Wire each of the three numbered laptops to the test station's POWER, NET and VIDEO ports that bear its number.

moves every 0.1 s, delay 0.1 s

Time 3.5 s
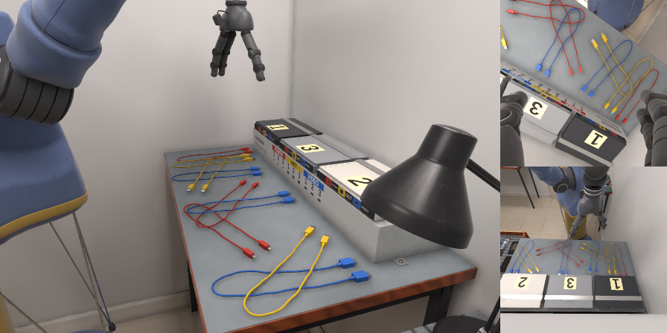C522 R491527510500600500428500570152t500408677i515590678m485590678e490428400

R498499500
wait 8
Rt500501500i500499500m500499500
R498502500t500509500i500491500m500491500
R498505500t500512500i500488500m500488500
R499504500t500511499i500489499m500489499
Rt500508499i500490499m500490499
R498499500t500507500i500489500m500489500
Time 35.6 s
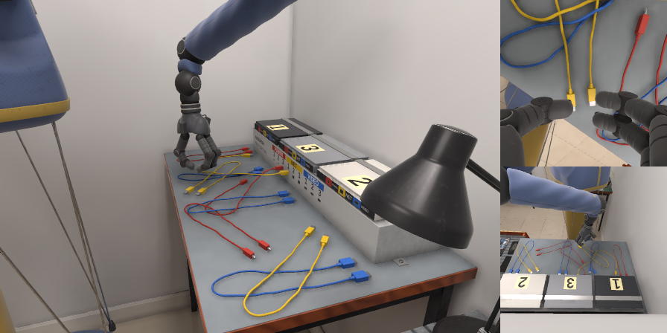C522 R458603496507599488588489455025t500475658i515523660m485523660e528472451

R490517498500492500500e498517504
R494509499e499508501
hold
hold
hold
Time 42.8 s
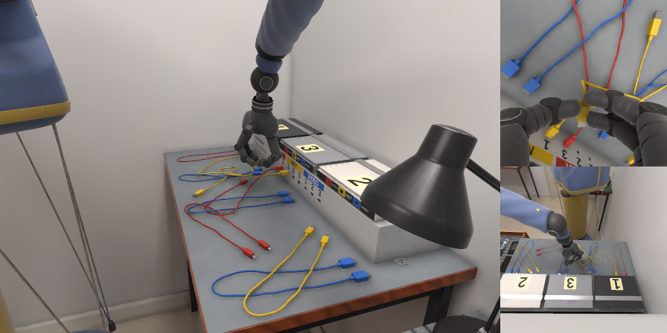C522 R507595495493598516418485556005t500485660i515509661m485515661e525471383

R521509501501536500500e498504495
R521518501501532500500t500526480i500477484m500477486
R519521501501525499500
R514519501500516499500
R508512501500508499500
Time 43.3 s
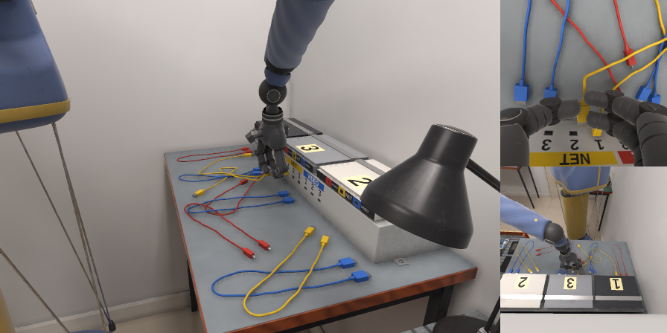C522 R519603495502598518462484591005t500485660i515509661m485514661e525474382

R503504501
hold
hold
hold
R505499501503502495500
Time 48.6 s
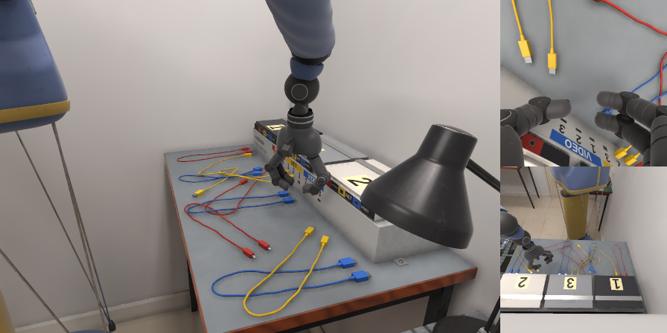C522 R532594445501599512414495551030t500473659i515525660m485526660e504469339

R507526468496486498500
R503532483497488498500
R501528493498491498500
R499519497499494498500
R498509499
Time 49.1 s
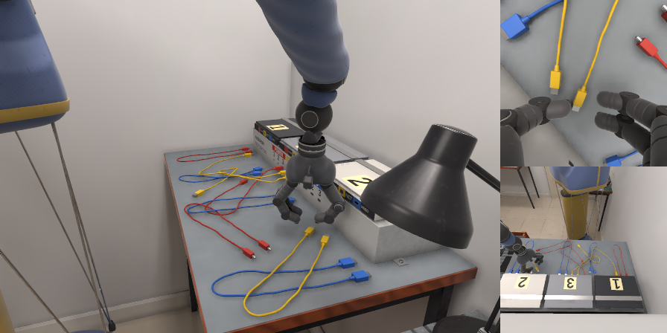C522 R536608429501600507404499527030t500473659i515525660m485526660e501470336

hold
hold
hold
hold
hold
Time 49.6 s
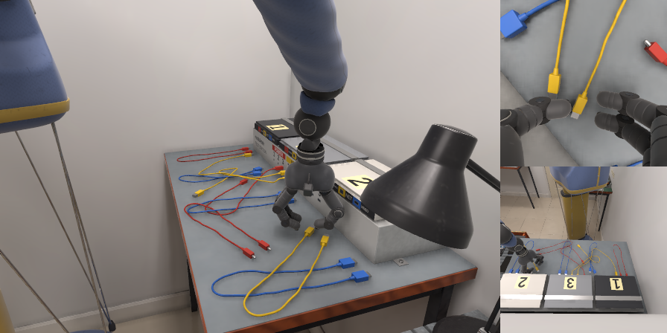C522 R536610429502600507403500526030t500473659i515525660m485526660e501470336

hold
R499498501
hold
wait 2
R499506499500494499500i500501500
R499512499499489499500
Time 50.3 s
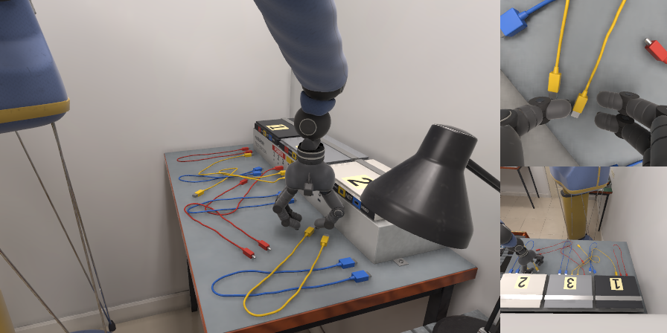C522 R537610430502600507403501525030t500473659i515525660m485526660e502470336

R499513499499491499500
R499509500e506500506
R498505500
hold
hold
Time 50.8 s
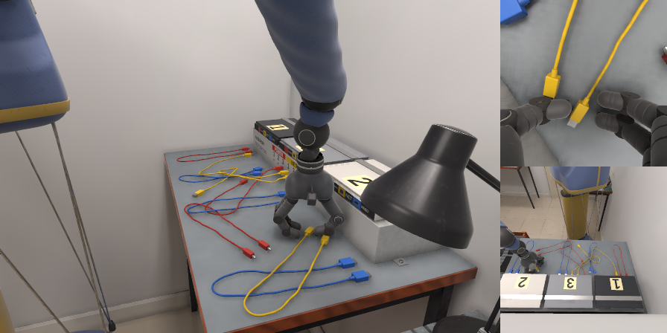C522 R536616430503600507401502515030t500473658i515526660m485526660e504471339

hold
Rt500499501
Rt500504501i500496500m500496500
Ri500495500m500495500
Rt500504500i500495500m500495500
Rt500503500i500495500m500495500
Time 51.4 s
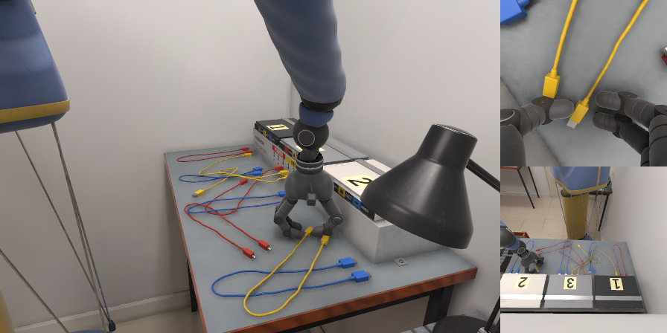C522 R537616429503600507401502515022t500477659i515522660m485521660e504471339

Rt500503500i500495500m500495500
Ri500495500m500495500
Rt500503500i500495500m500495500
Rt500504500i500495500m500495500
Rt500504500i500495500m500495500
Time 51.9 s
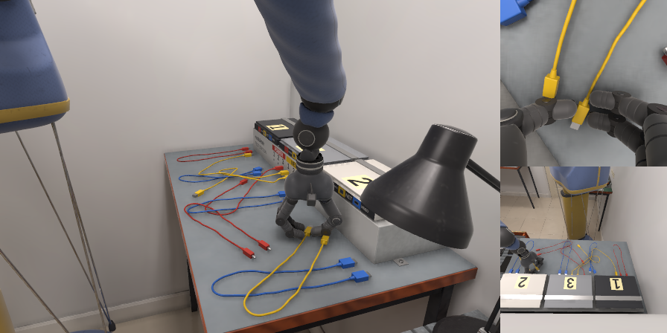C522 R536616429503600507401502515011t500481659i515515660m485514660e504471339

Rt500499500i500495500m500495500
Ri500494500m500501500
Ri500494499m500501499
Ri500494499
Ri500494499
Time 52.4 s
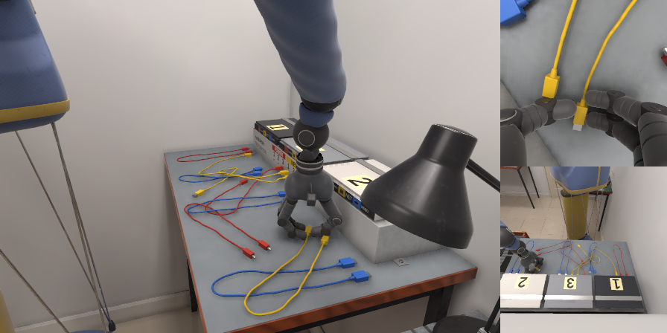C522 R536616429503600507401502515010t500480659i515509661m485514660e504471339

Rt500503499i500499499
Rt500512494i500492495m500492496
Rt500521488i500485490m500484492
Rt500525483i500480486m500479488
R499497500t500525483i500480486
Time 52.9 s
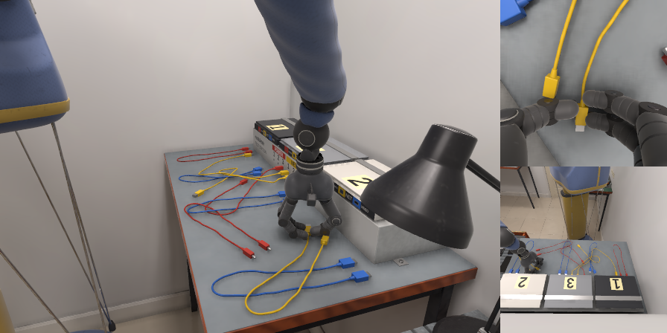C522 R536616429503600507401502515005t500483658i515508660m485513660e504471339

R499490500m500479488
R498481502500501500500t500525483i500480487
R496466508500507501500i500479486m500478487
R495456517500513501500t500525482
R492457530500519501500
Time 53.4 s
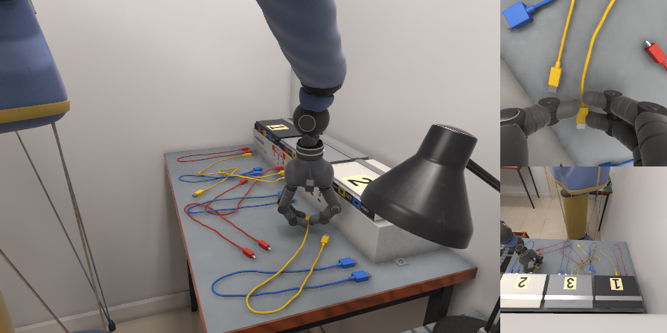C522 R536606431503600507402501522004t500483659i515507660m485513660e502470336

R489465542500524501500
R487478551500526502500
R485491555501526502500e529499544
R484497556501526501500
R484497556501525501500
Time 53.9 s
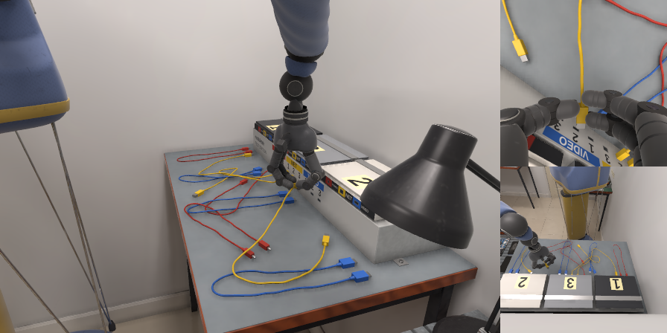C522 R530594455503600506421499562004t500483659i515507660m485513660e511469349

R485501553501524501500
R487507549501524501500
R491516540502522501500e516507541
R495523531502518501500
R499522519501513500500
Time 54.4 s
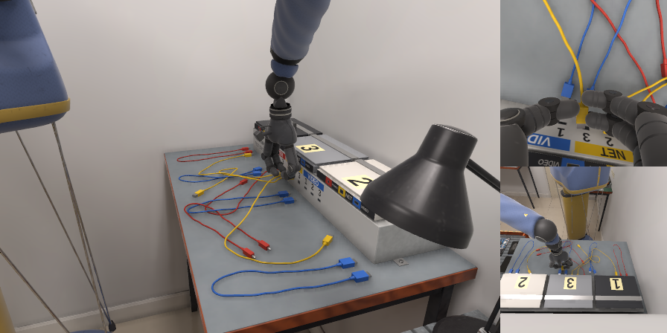C522 R524601482504600506457496590004t500483659i515507660m485513660e524472379

R499517510501508500500
R499508505501504499500
hold
hold
hold
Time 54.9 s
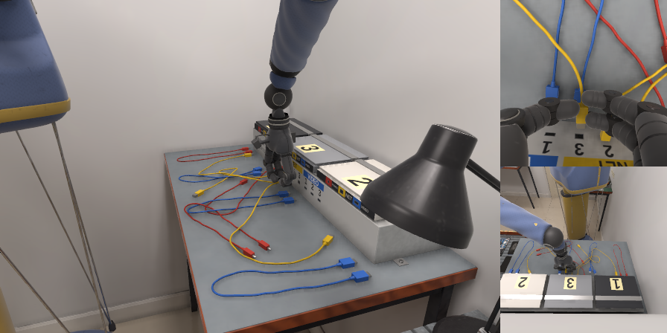C522 R524606485505600506464496593004t500483659i515507660m485513660e525474383

hold
hold
R499498499
R499498498
R499498499
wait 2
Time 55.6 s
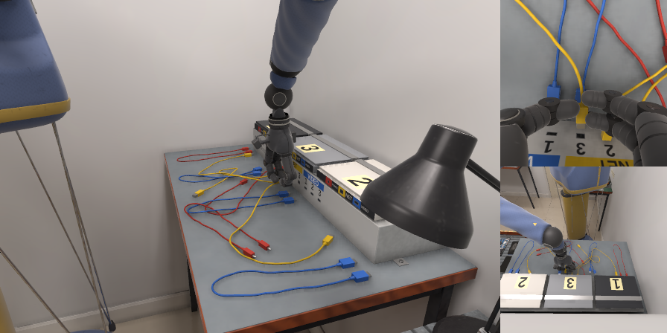C522 R524606485505600506464496593004t500483659i515507660m485513660e525474383

R501499502503501498500
R504500503506502496500
R506500504507502495500
R506500504507502495500
R505502503505502497500
